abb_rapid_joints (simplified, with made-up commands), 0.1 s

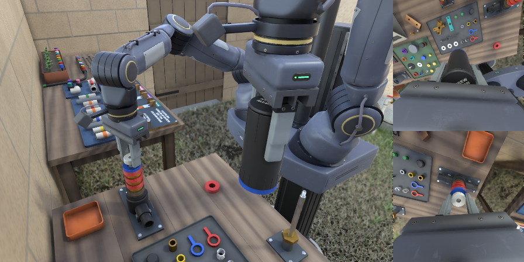R joints -7 65 42 52 -55 87 -160, 598 -5 182, 0 0 -100, 38 -92 0, 33. L joints -40 22 -54 73 -2 89 146, 469 293 371, 0 0 -100, -38 -93 0, 57. Torso joints 576. Base. Camera 694 496 556, -42 -74 -52, -87 49 0
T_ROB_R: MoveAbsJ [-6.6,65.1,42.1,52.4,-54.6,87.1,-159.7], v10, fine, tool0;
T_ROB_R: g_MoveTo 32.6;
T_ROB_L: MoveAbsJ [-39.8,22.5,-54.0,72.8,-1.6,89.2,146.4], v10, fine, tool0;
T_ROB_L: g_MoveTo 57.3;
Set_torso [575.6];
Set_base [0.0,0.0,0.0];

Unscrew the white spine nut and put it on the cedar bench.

T_ROB_R: MoveAbsJ [-6.0,65.8,45.0,51.8,-56.9,88.7,-169.8], v150, fine, tool0;
T_ROB_R: g_MoveTo 0.2;
T_ROB_L: MoveAbsJ [-39.7,22.5,-54.0,72.2,-1.6,89.7,146.4], v30, fine, tool0;
T_ROB_L: g_MoveTo 47.3;
Set_torso [573.1];
Set_base [-0.2,-0.2,0.0];
